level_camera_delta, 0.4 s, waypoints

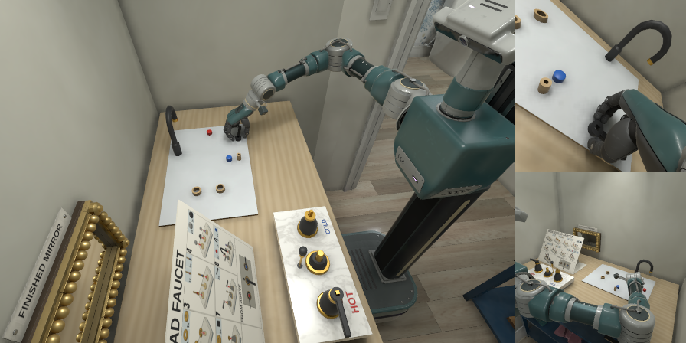R -91 693 830, -1 100 -1, -99 -1 -17, 32, tips 15 23 124, 24 70 125, 7 71 125, -10 41 66, -21 39 60. Base. Camera 717, -2 74 68, 100 2 0

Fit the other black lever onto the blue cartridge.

R500500500500501500487t500506500i500493500m500491500r500500499l500500500 B500500500
